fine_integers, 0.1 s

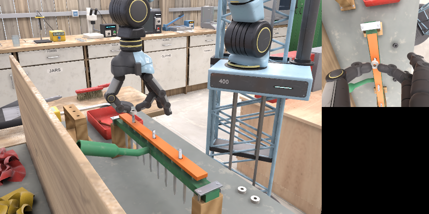R 529 -243 185, 0 0 -100, -71 71 0, 12, tips 0 -21 158, 30 95 176, 0 15 160, -30 95 176. Camera 1210 144 495, -85 -38 -36, -40 92 -1
52926,-24302,18535,12048,-28998,32,1241,0,-2067,15844,3034,9504,17579,0,1505,16040,-3034,9490,17620

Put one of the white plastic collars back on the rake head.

52885,-24309,18013,12051,-29002,40,0,0,-1587,15615,3034,9517,17576,0,718,15643,-3034,9502,17611
